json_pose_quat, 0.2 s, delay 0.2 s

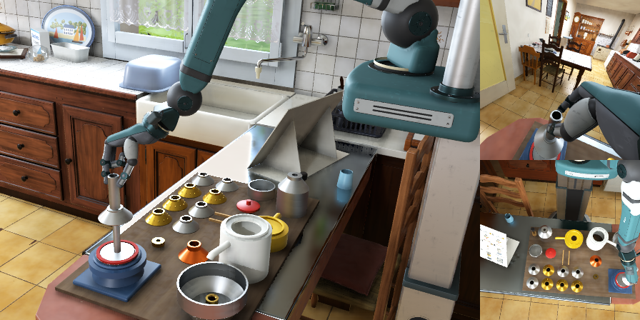R 583 348 263, 1 47 -88, 100 -2 0, 11, tips 16 27 124, 16 60 126, 6 45 63. Camera -49 1162 750, 35 -85 -39, -91 -40 6
{"arm": {"position": [0.583, 0.348, 0.263], "rotation": [0.169, -0.695, -0.678, -0.171], "gripper": 0.011, "thumb": [0.016, 0.027, 0.124], "index": [0.016, 0.060, 0.126], "middle": [0.006, 0.045, 0.063]}}

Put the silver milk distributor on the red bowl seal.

{"arm": {"position": [0.582, 0.348, 0.195], "rotation": [0.168, -0.695, -0.678, -0.172], "gripper": 0.000, "thumb": [0.018, 0.039, 0.121], "index": [0.017, 0.049, 0.122], "middle": [0.006, 0.045, 0.062]}}
